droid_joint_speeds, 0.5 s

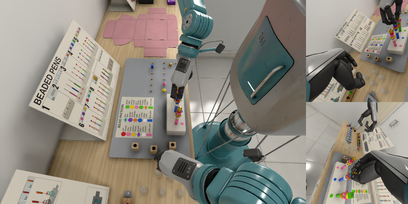R joints 89 23 -102 119 53 -52 46, 360 40 175, -1 -1 -100, 46 89 -2, 6, tips 15 35 124, 24 55 126, 6 57 125. L joints 83 88 -90 130 73 -45 16, 393 311 212, 0 -1 -100, -86 51 0, 13, tips 17 -27 106, 17 -66 107, 6 -44 74. Torso joints 360. Base. Camera 438 398 660, 2 -55 -84, -100 -3 -1

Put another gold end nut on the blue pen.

[-0.31, -0.55, 0.20, -0.05, -0.41, -1.66, 1.92, 1.00, 0.001, -0.003, 0.001, 0.000, 0.000, 0.000, 0.000, 0.000, 0.000, 0.01, 0.00, 0.01, 0.01, 0.01, -0.01, 0.00, 0.86, 0.000, 0.000, 0.000, 0.000, 0.000, 0.000, 0.000, 0.000, 0.000, -0.003, 0.000, 0.000, 0.000]
